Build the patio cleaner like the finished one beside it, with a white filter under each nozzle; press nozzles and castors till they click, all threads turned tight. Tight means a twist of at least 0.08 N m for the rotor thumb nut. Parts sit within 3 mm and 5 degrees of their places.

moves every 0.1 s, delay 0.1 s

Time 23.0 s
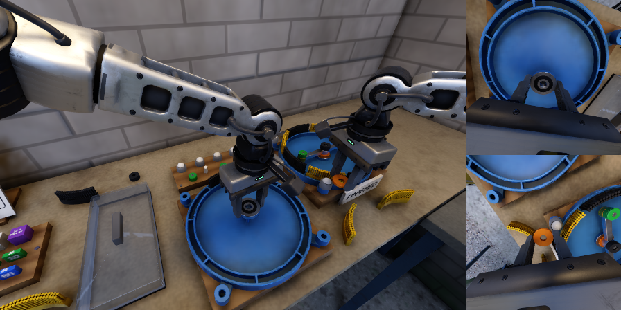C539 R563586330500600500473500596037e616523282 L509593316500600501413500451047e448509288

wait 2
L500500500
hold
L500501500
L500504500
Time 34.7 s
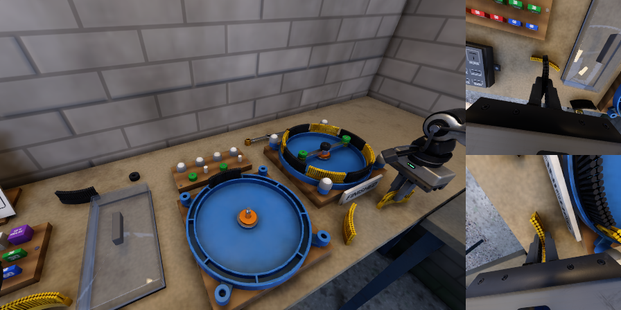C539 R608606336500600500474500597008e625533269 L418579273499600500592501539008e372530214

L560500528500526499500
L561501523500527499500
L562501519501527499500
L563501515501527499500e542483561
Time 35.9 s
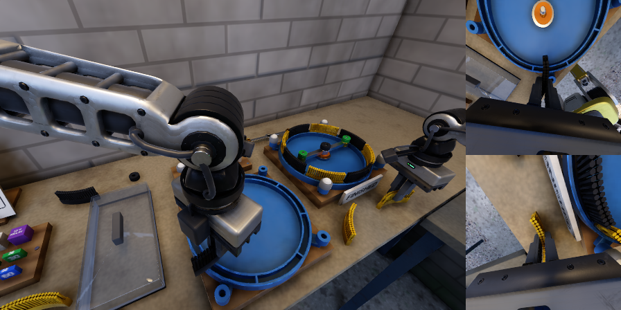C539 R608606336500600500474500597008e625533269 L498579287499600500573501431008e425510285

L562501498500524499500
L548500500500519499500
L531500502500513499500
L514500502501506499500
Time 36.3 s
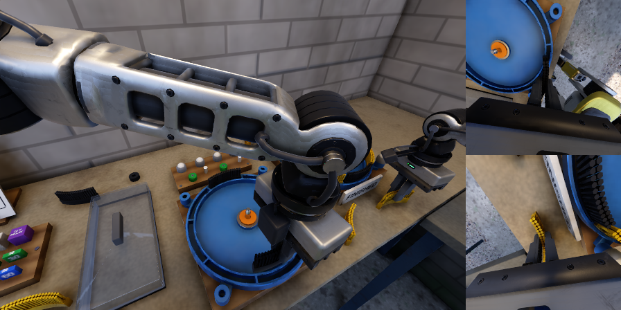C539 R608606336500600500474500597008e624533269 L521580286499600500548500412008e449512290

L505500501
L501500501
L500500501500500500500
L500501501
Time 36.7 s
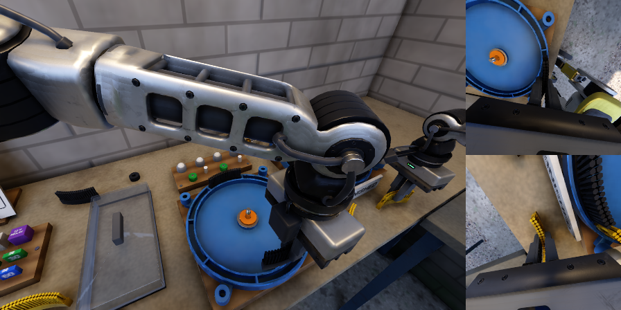C539 R608606336500600500474500597008e625533269 L524580287500600501545500411008e452513290

L500508501
L501517500
L501527500
L500533500
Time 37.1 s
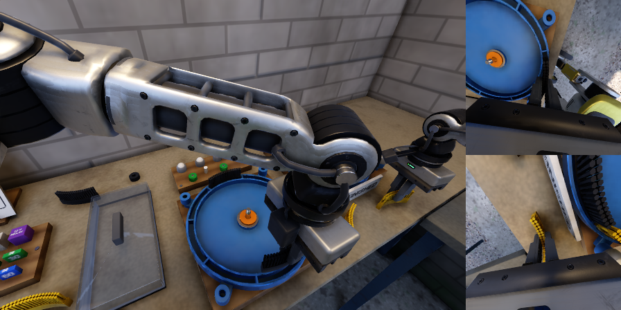C539 R608606336500600500474500597008e625533269 L524584287500600500545500411008e453515290

L499527500
L500516500
L500507500
hold
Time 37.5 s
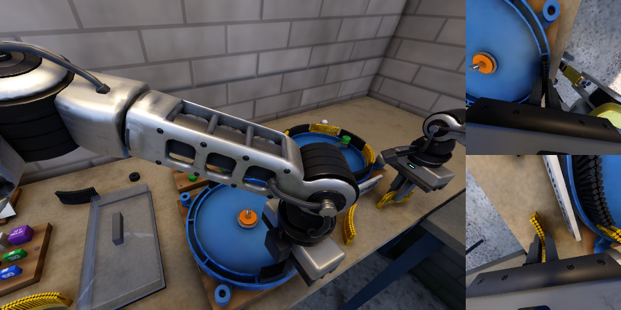C539 R608606336500600500474500597008e625533269 L524594287500600500545500411008e454520291

hold
hold
L500504500
L500507500
L500506500
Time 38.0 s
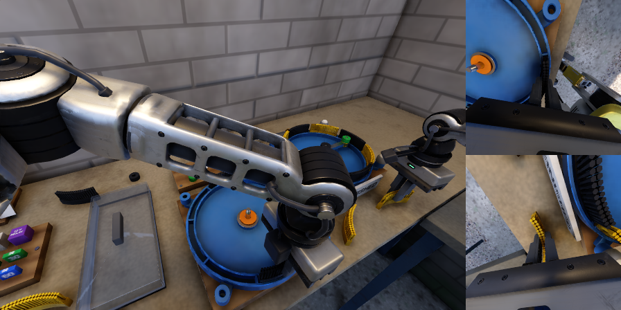C539 R608606336500600500474500597008e625533269 L524596287500600500545500411008e454521291

L500503500500500500510
L501501500500500500509
hold
L500500500
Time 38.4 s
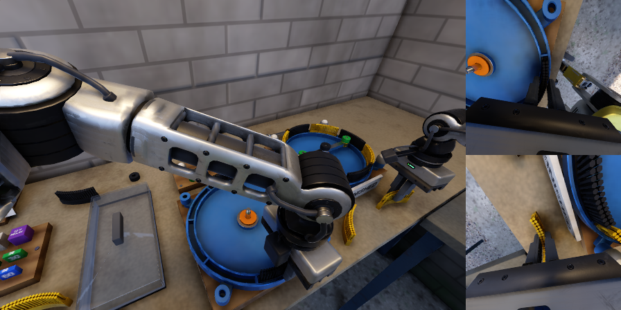C539 R608606336500600500474500597008e625533269 L524597287500600500545500411017e455522291

L499499500
L499492500
L498483499
L490476498500499500500
L478474498500497500507
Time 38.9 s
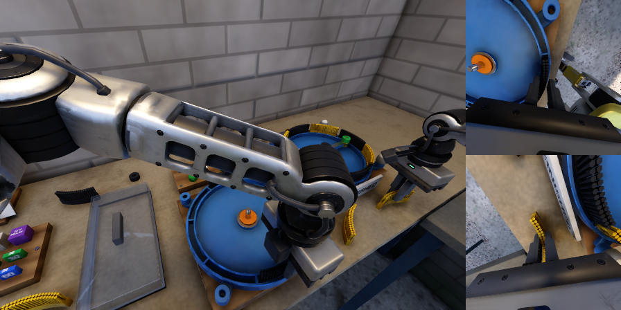C539 R608606336500600500474500597008e625533269 L523593287500600500545500411017e454520291

L459483497499495500500
L443494495499493500500
L435500495500491500500
L432500495500491501500
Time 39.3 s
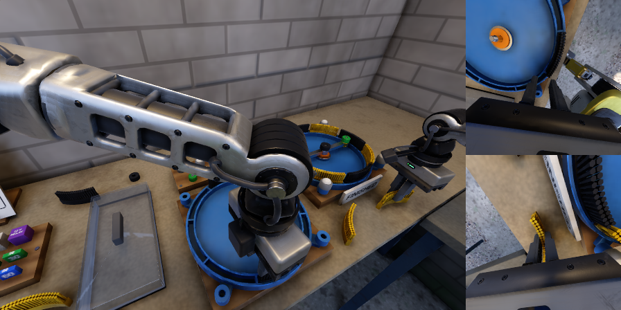C539 R608606336500600500474500597008e624533269 L507586285501600500551500414024e437514290

L431500496499491501500e434496475
L431501498499491500500e433497466
L431501498500491500500e434502458
L431500498500491501500e437507451
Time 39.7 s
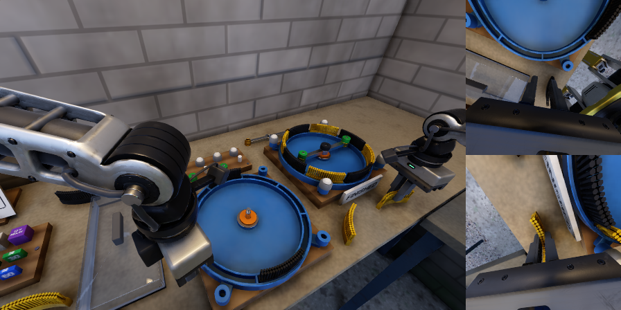C539 R608606336500600500474500597008e625533269 L479586283501600500562500422024e409513279

L431500497500491501500e443510444
L431500496500491501500e450511437
L432500495500491501500
L432500494499492501500
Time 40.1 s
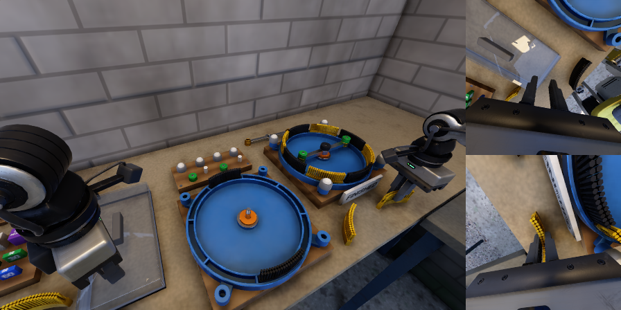C539 R608606336500600500474500597008e625533269 L450586282501600501572500431024e384517255

L431501492499492501500
L431501491500491501500
L431500490500491501500
L431500490500491501500
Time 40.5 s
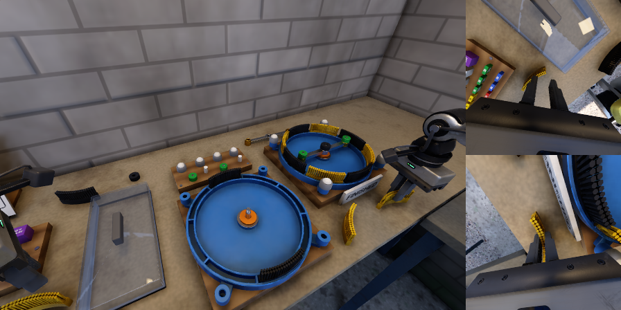C539 R608606336500600500474500597008e625533269 L421586278501600500580500440024e372526225

L431501489499491501500
L431501488499491501500
L432500487500491501500
L431500485500491501500e507513475
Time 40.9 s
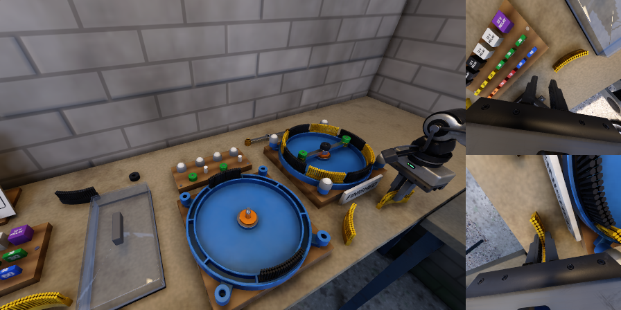C539 R608606336500600500474500597008e625533269 L393586273501600500587499451024e373535204

L431500483499491501500e505511484
L432501483499491501500e504509489
L432500482500491501500
L431500482500491501500
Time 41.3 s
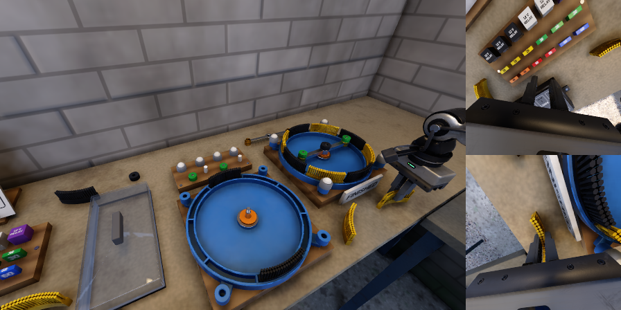C539 R608606336500600500474500597008e625533269 L365586266501600500593499463024e376540195

L431500482499492501500
L432500484499492501500
L434500486500491501500
L438501487500492501500
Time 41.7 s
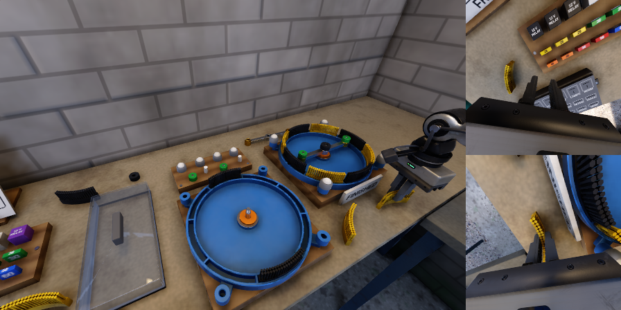C539 R608606336500600500474500597008e625533269 L336586258501600500597499475024e375538198

L451507490500494501500
L466513494499496502500
L481511498
L493506500500499501500
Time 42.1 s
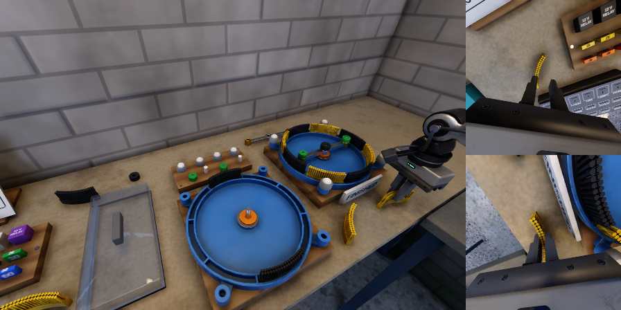C539 R608606336500600500474500597008e625533269 L316589254501600500599499484024e372533209

hold
hold
hold
R500493500 L498508499
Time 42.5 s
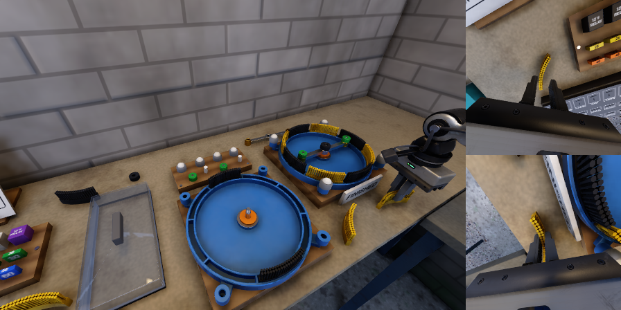C539 R608606336500600500474500597008e625533269 L314590254500600500599500485024e372533211

R500484500 L497518497
R498464500500501500500 L497531498
R495448498500504500500 L498539499
R481446492500516500500 L499531500
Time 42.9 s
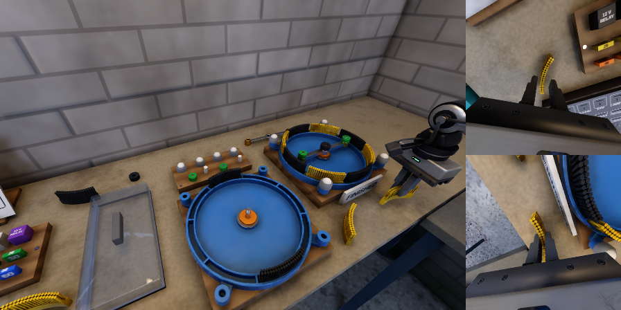C539 R608599336500600500475500597008e625533267 L314597253500600500599500485024e372534212

R467456485499530500500 L500516500500500500476
R456474480499540500500
R450490478500545500500
R448499477500547500500
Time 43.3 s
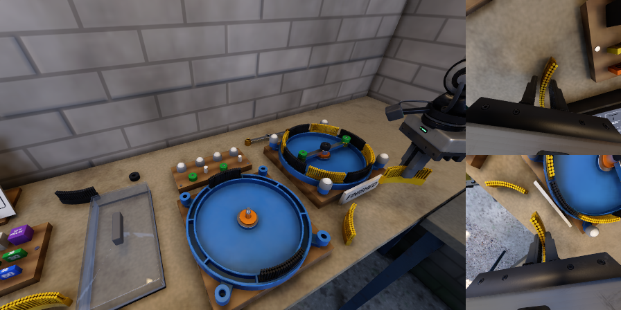C539 R595580331500600500512500599008e626532266 L313606253500600500599500485024e372535214

R449500477500547501500
R449500478500546501500e494490513 L500500500
R449501478499546501500e492486518
R449500479500546501500e488483523
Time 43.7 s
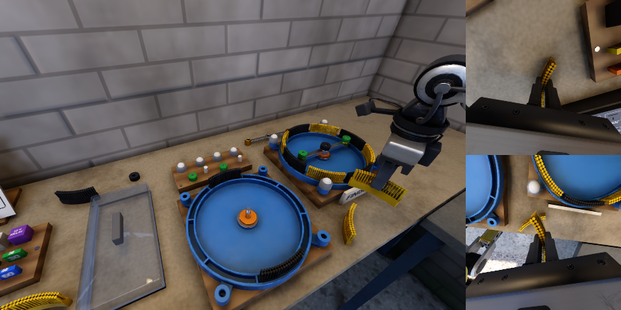C539 R574580321501600501572499570008e624530269 L313606253500600500599500485008e372535214

R450500478500546501500
R450500478500546501500
R453501479499543501500
R458500482499538501500
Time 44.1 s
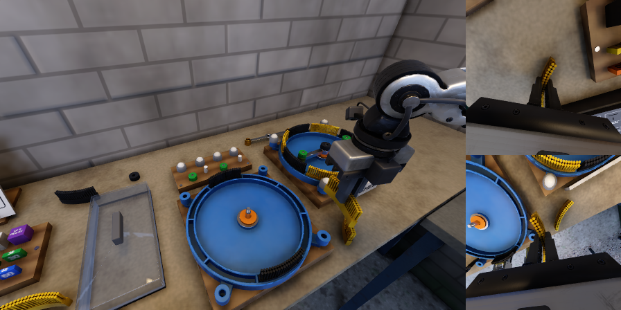C539 R553580312500600501599500510008e618522280 L313606253500600500599500485008e372535214

R470500487500528501500
R484500493500515501500
hold
R499500500500502500500
